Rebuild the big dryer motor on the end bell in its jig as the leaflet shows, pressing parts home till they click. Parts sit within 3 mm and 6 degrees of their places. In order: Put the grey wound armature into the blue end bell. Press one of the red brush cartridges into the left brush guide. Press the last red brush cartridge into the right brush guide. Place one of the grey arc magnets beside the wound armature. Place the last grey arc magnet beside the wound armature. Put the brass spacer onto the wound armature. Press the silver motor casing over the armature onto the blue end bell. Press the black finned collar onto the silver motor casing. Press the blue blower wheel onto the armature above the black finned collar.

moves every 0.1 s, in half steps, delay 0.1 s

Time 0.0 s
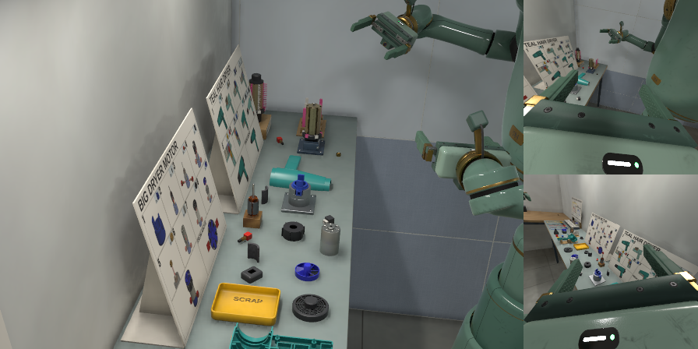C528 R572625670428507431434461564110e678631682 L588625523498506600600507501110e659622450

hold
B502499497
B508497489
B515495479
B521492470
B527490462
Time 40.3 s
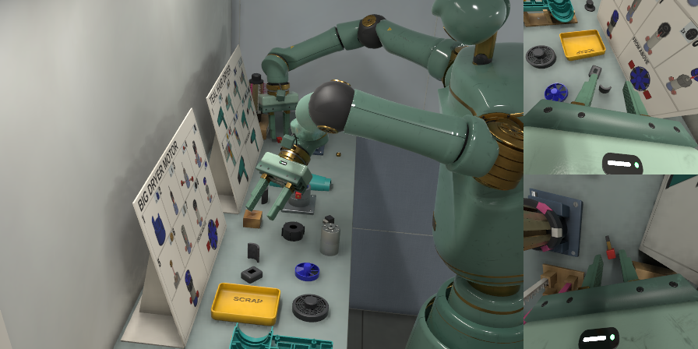C528 R519712712505598483404500471030e581629706 L505688560451560437421500562047e536616533

R502510499
R502510501
R502510501e495502497
R500498500
hold
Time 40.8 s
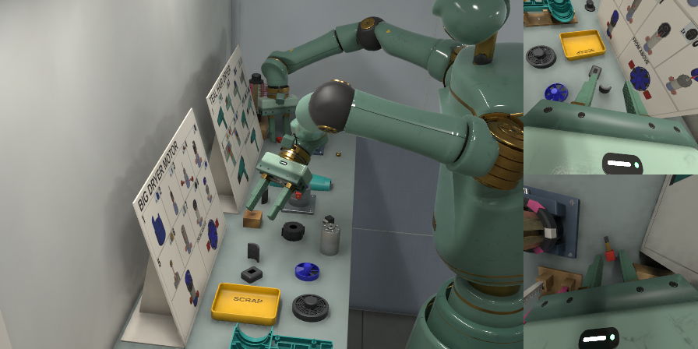C528 R519714712505598483404500471030e580630706 L505688560451560437421500562047e536616534

hold
hold
hold
hold
R502500501500500500470
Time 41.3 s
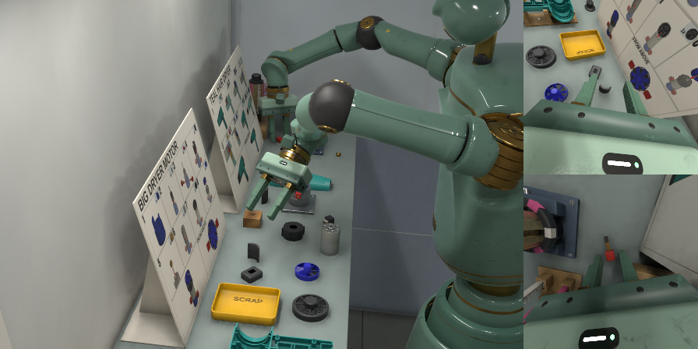C528 R519714712505598483404500471030e580630706 L505688560451560437421500562047e536616533

hold
hold
hold
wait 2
R502476499
R503452497
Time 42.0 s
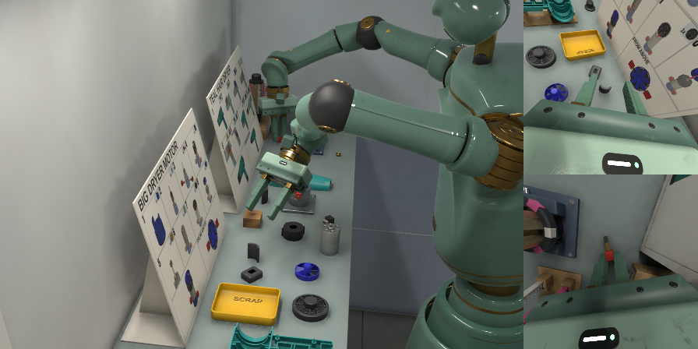C528 R519714712505598483404500471013e580630706 L505689560451560437421500562047e536616533

R504432485500502500500
R508426469500506500500
R512426445500508500500
R517434426500508500500e530452510
R522454409500514500500e529468510
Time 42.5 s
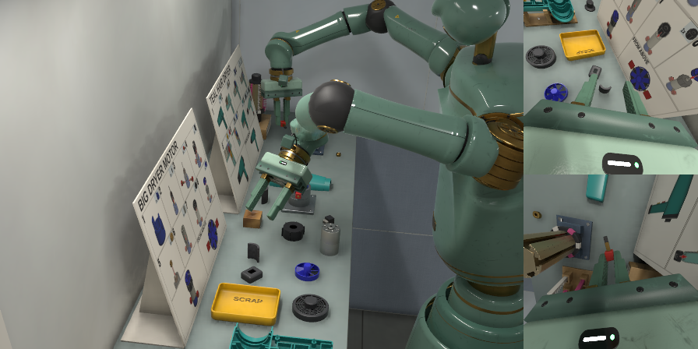C528 R521697704504599484403500475013e586618708 L505688560451560437421500562047e536616534

R523472398498520499500
R524486393498522499500
R525494391498520499500
R527498391500520500500
R527500391500520500500
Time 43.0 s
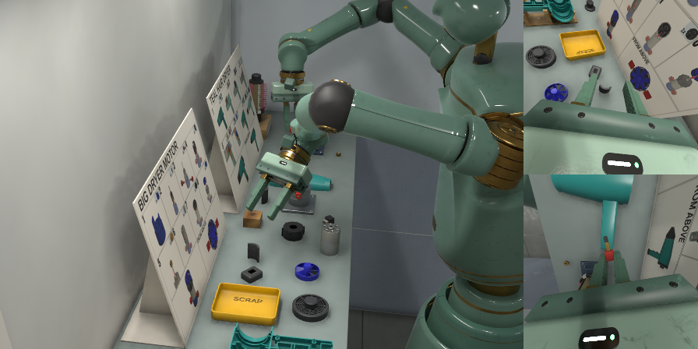C528 R526692678501599483400500492013e590611708 L505689560451560437421500562047e536616534

R527502391498522499500
R524508393498522499500e473496478
R523520398498518501500e467500475
R520532408498514501500e462504471
R515538427498510499500
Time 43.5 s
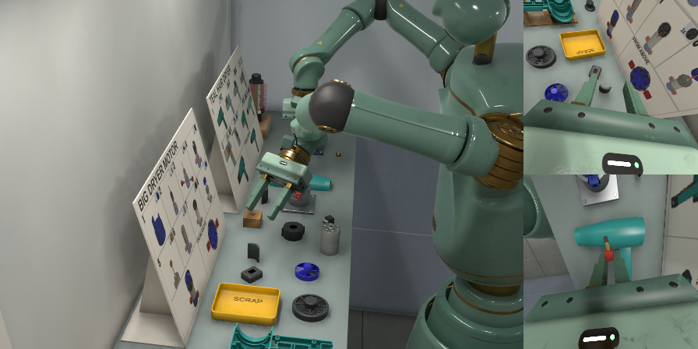C528 R532695651498599483400500510013e584608703 L505689560451560437421500562047e536616534

R511542443500508500500
R504536453
R500526461
R498514475
R499506489
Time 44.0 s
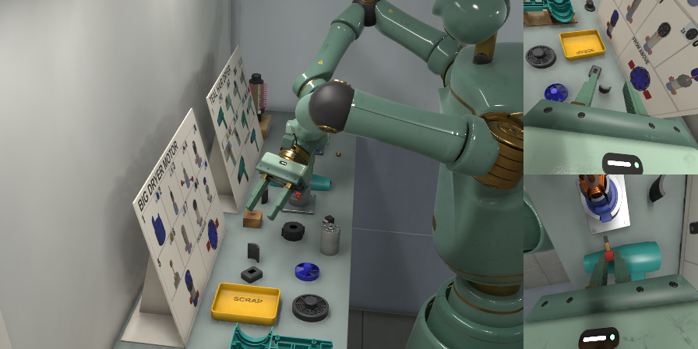C528 R533704637498599483401500514013e574611695 L504689560451560437421500562047e536616534

hold
R501500498
hold
hold
hold
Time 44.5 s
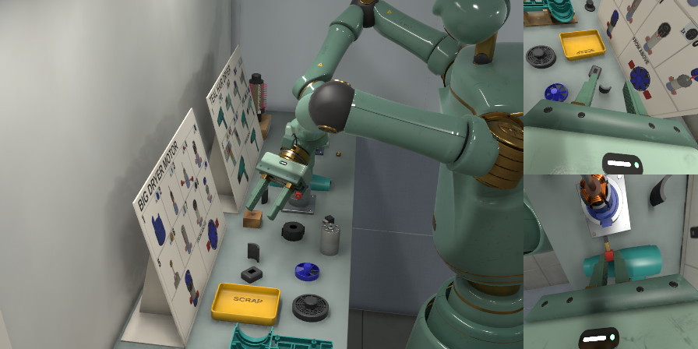C528 R533704637497599483401500514013e573611694 L505688560451560437421500562047e536616534

hold
R497498497
R493498494
R492498492499502502500
R494498492
R496498491e498508501
R497500489e496512501
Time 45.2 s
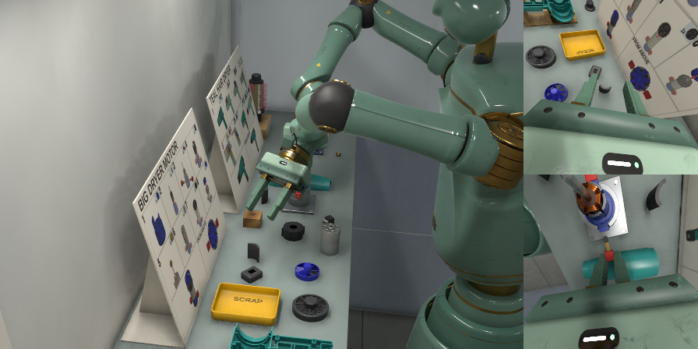C528 R531704635497598483401499515013e572611692 L505688560451560437421500562047e536616534

R499500489e496514501
R499498489e496508499
R499498487e496508499
R499498487e494514498
R499500487e496514501
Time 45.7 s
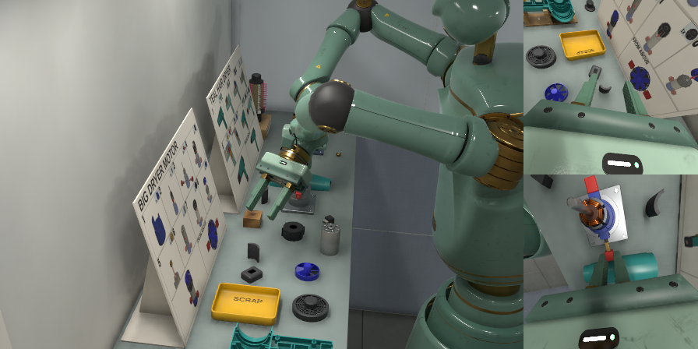C528 R531704632497598483401499515013e570614692 L505688560451560437421500562047e536616533

R499500489498500499500e496516501
R499498487e496512499
R500498485e496512499
R498498485e494518498
R497498487e496518501
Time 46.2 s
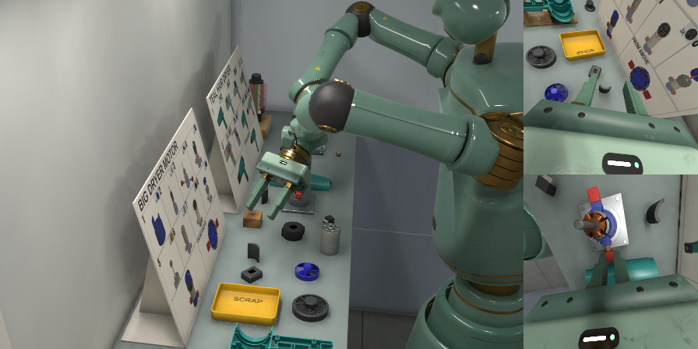C528 R530704630497598483401500515013e569617692 L504688560451560437421500562047e536616534

R498498485e496518501
R498498483e494520498
R496498482e494522498
R498498485e496518499
R501498498500500500500
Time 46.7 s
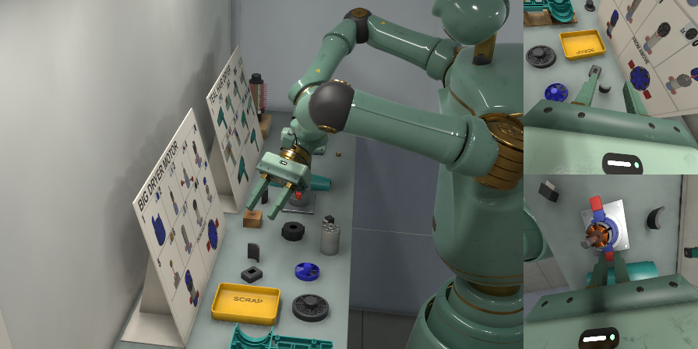C528 R530704628498599483401500515013e568622692 L505688560451560437421500562047e536616534

hold
R501500498498500501500
hold
hold
hold
